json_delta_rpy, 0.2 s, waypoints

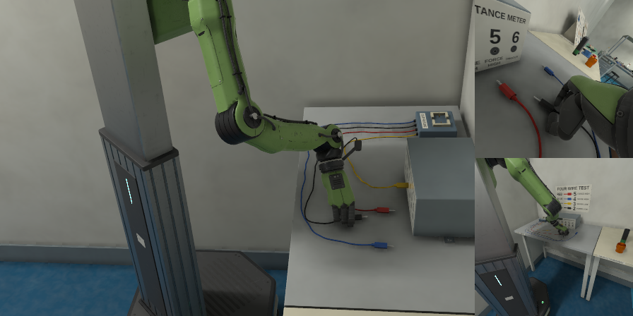R 196 -506 -3, 4 -9 -100, -54 -84 5, 7, tips 18 31 107, 18 63 107, 7 43 74, -10 40 66. Base. Camera -705 -1388 1061, 46 69 -56, 79 -60 -9

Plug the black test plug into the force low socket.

{"arm": {"position": {"x": -0.4, "y": 0.8, "z": -4.2}, "rotation": {"roll": 0.2, "pitch": -0.2, "yaw": 0.0}, "thumb": {"thumb_x": 0.0, "thumb_y": 0.0, "thumb_z": 0.1}, "index": {"index_x": 0.1, "index_y": -0.6, "index_z": 0.0}, "middle": {"middle_x": 0.0, "middle_y": 0.1, "middle_z": -0.3}, "ring": {"ring_x": 0.0, "ring_y": 0.0, "ring_z": 0.1}}}
